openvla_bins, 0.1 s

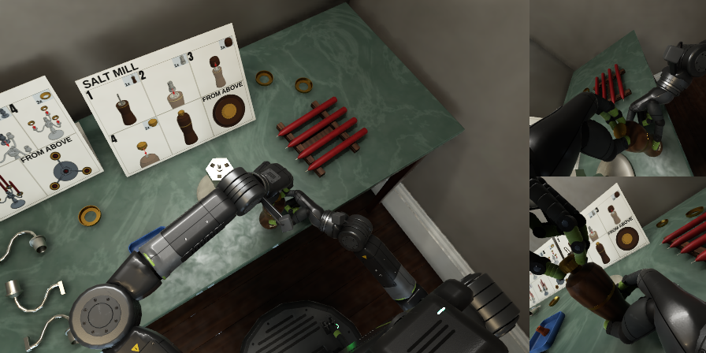R 19 93 1052, -94 27 19, -17 -90 40, 38, tips 16 20 125, 24 72 125, 6 74 125, -10 43 56, -22 42 51. L 25 48 950, -5 41 91, -66 67 -34, 17, tips 18 -31 124, 24 -64 126, 6 -62 125, -10 -43 56, -22 -42 51. Base. Camera 1055, 6 -41 -91

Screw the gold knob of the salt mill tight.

128 128 128 128 128 128 60 128 128 128 128 128 128 128 128 128 128 128 128 128 128 128 128 128 128 128 132 138 5 128 128 128 128 128 128 128 128 128 128 128 128 128 128 128 128 128 128
